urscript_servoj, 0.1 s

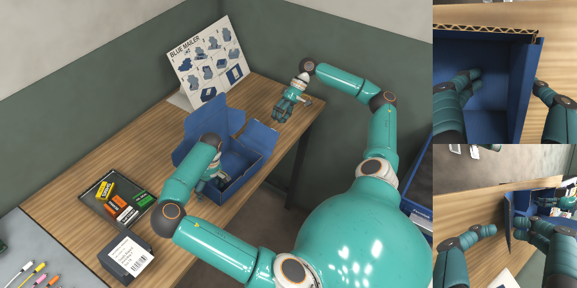R joints 89 93 -42 91 136 -86 -66, 504 -279 116, -2 67 -74, -5 74 67, 24, tips 0 -21 130, 12 20 131, -12 20 131. L joints 128 55 -84 99 104 -88 -17, 511 84 21, 0 3 -100, -4 100 3, 79, tips 0 49 145, 12 -48 147, -12 -47 147. Torso joints 341. Base. Camera -53 616 1053, 49 -49 -72, -71 -70 0
servoj([1.5600, 1.6222, -0.7395, 1.5889, 2.3727, -1.5024, -1.1543]) # right
rq_move(206) # right
set_thumb([0.000, -0.021, 0.130]) # right
set_index([0.012, 0.020, 0.131]) # right
set_middle([-0.012, 0.020, 0.131]) # right
servoj([2.2424, 0.9572, -1.4640, 1.7193, 1.8075, -1.5391, -0.2916]) # left
rq_move(95) # left
set_thumb([0.000, 0.049, 0.145]) # left
set_index([0.012, -0.048, 0.147]) # left
set_middle([-0.012, -0.047, 0.147]) # left
set_torso([0.341])
set_base([0.000, 0.000, 0.0000])

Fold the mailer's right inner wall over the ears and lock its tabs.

servoj([1.3015, 1.6806, -0.7137, 1.6066, 2.6198, -1.3503, -1.4086]) # right
set_thumb([0.000, -0.020, 0.130]) # right
set_middle([-0.012, 0.021, 0.131]) # right
servoj([2.2369, 0.9299, -1.4918, 1.7095, 1.7919, -1.5586, -0.2876]) # left
rq_move(96) # left
set_index([0.012, -0.040, 0.149]) # left
set_middle([-0.012, -0.053, 0.147]) # left
